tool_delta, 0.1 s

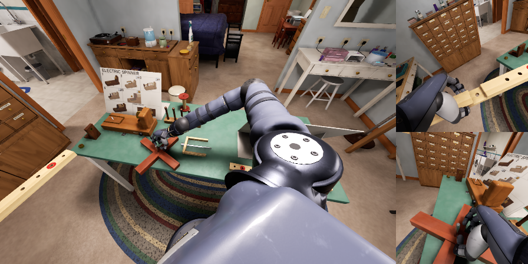R -214 599 394, -28 91 -30, -82 -7 56, 14, tips 17 26 106, 17 67 108, 6 44 74, -10 40 66, -21 39 59. L -543 388 -5, 8 97 25, 96 -1 -28, 29, tips 13 -23 124, 22 -67 125, 4 -67 125, -10 -43 56, -22 -42 51. Base. Head -44 50. Camera 654, 0 77 64, 100 0 0

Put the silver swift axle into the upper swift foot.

R503501466500500500499t500500500i500500500m500500500r500500500l500500500 L500500499500500500485t505457481i498525490m500521491r500500500l500500500 E500500
